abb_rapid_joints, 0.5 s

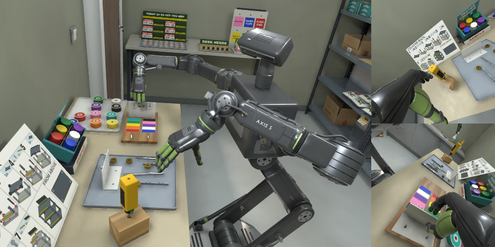R joints 80 69 -76 72 121 -89 -77, 456 -411 951, -5 -1 -100, 14 99 -2, 26, tips 15 26 124, 24 67 125, 6 68 125, -10 40 66, -22 39 59. L joints -1 110 29 123 97 -72 43, 393 324 1130, 0 0 -100, -100 0 0, 96, tips 15 12 123, 21 -106 124, 4 -106 125, -13 -107 122, -28 -104 102. Torso joints 390. Base. Camera 547 982 1652, -20 -84 -50, -98 18 9
T_ROB_R: MoveAbsJ [80.4,68.8,-75.9,72.1,120.8,-88.9,-77.5], vmax, fine, tool0;
T_ROB_R: g_MoveTo 26.4;
T_ROB_R: Set_thumb [14.9,26.1,124.1];
T_ROB_R: Set_index [23.8,67.5,125.3];
T_ROB_R: Set_middle [6.2,67.5,125.4];
T_ROB_R: Set_ring [-10.1,40.3,66.1];
T_ROB_R: Set_little [-21.8,39.4,59.3];
T_ROB_L: MoveAbsJ [-1.2,109.6,28.5,122.8,97.2,-72.3,42.7], vmax, fine, tool0;
T_ROB_L: g_MoveTo 96.0;
T_ROB_L: Set_thumb [15.0,12.0,123.1];
T_ROB_L: Set_index [21.1,-105.6,124.2];
T_ROB_L: Set_middle [4.0,-106.2,125.3];
T_ROB_L: Set_ring [-12.6,-106.9,121.5];
T_ROB_L: Set_little [-28.1,-104.4,102.2];
Set_torso [389.6];
Set_base [0.0,0.0,0.0];

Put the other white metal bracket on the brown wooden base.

T_ROB_R: MoveAbsJ [86.2,67.6,-72.8,82.0,115.0,-81.5,-49.5], vmax, fine, tool0;
T_ROB_R: g_MoveTo 26.7;
T_ROB_R: Set_thumb [14.8,25.9,123.9];
T_ROB_R: Set_index [23.7,67.9,125.3];
T_ROB_R: Set_middle [6.2,67.3,125.4];
T_ROB_R: Set_ring [-10.1,40.2,65.6];
T_ROB_R: Set_little [-21.3,39.1,59.3];
Set_base [0.0,-0.1,0.0];
